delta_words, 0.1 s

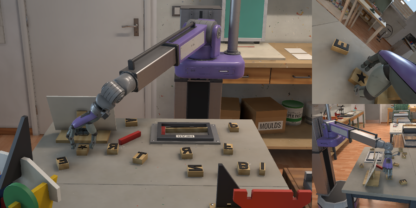R -268 642 1322, -3 100 0, -100 -3 0, 48, tips 15 16 122, 24 80 123, 7 79 123, -8 31 78, -18 32 70. Base. Camera 673, 0 34 94, 100 0 0

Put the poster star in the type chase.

R down 7 open 1t500500500i500500500m500500500r500500500l500500500 B500500500
